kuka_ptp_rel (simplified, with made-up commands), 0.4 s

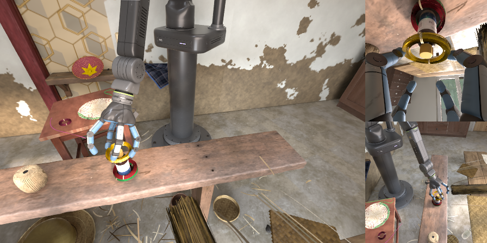R joints -19 65 -3 89 6 -11 -49, 654 177 146, 59 13 -79, 35 85 40, 92, tips 0 -64 146, 60 5 146, 0 44 146, -44 0 146. Camera 836 552 535, -66 -43 -61, -55 83 1

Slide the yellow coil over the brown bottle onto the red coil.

PTP_REL {A1 0.17, A2 7.46, A3 0.10, A4 -5.80, A5 -0.36, A6 -1.65, A7 0.54}
GRIP(77.6)
SET_thumb({thumb_x 0.0, thumb_y 2.3, thumb_z -0.1})
SET_index({index_x -3.7, index_y -1.0, index_z -0.9})
SET_middle({middle_x 0.0, middle_y -3.5, middle_z -1.0})
SET_ring({ring_x 4.0, ring_y 0.0, ring_z -1.0})
